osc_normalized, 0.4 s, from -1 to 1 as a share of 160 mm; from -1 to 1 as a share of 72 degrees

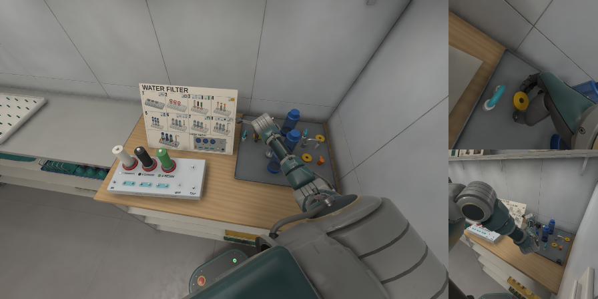R 546 -445 19, 1 -1 -100, 70 -71 1, 54, tips 15 12 124, 24 81 125, 6 81 126, -10 41 66, -21 40 59. Base. Head -27 56. Camera 116 -37 724, 50 -25 -83, -45 -89 0

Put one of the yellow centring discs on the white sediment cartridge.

[0.000, 0.003, -0.002, 0.000, 0.000, 0.000, 0.25, 0.004, 0.068, 0.000, 0.000, -0.070, 0.000, 0.000, -0.070, -0.001, 0.000, 0.000, 0.000, 0.000, 0.000, 0.000, 0.000, 0.000, 0.000, 0.000, 0.000]
